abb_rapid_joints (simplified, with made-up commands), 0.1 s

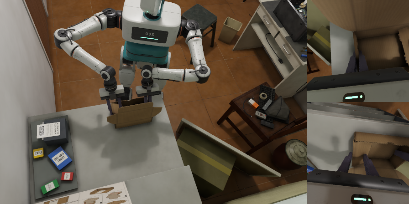R joints 98 45 -102 109 -104 61 52, 538 -138 904, 40 20 -89, -31 95 8, 43. L joints 86 16 -96 108 -123 95 -69, 476 47 862, 45 15 -88, 32 -95 0, 9. Torso joints 322. Base. Camera 1146 -33 2144, -49 7 -87, -7 99 12
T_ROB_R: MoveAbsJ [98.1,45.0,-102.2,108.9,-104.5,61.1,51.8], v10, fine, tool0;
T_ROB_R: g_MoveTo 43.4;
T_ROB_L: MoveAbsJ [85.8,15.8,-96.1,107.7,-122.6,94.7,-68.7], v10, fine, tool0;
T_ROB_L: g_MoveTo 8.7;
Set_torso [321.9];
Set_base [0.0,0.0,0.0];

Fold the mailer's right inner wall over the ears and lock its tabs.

T_ROB_R: MoveAbsJ [97.4,44.0,-103.8,110.4,-110.0,61.8,55.1], v80, fine, tool0;
T_ROB_R: g_MoveTo 39.1;
T_ROB_L: MoveAbsJ [85.7,15.9,-96.1,107.5,-122.4,94.4,-69.0], v20, fine, tool0;
T_ROB_L: g_MoveTo 0.0;
